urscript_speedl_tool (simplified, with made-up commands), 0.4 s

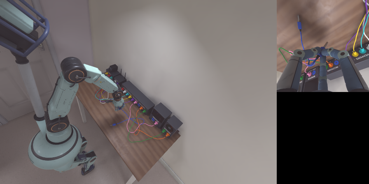R -3 931 656, 13 99 11, 36 -15 92, 6, tips 0 -14 145, 4 2 141, -12 7 146. Base. Camera 1889, 13 72 68, 98 -18 0

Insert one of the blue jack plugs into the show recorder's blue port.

speedl(in_tool([-0.028, 0.050, -0.019, -0.28, -0.23, 0.37]), a=5)
rq_move(250)
set_thumb([0.000, 0.008, -0.006])
set_index([-0.008, -0.005, -0.005])
set_middle([0.008, -0.005, -0.010])
set_base([0.000, 0.000, 0.000])
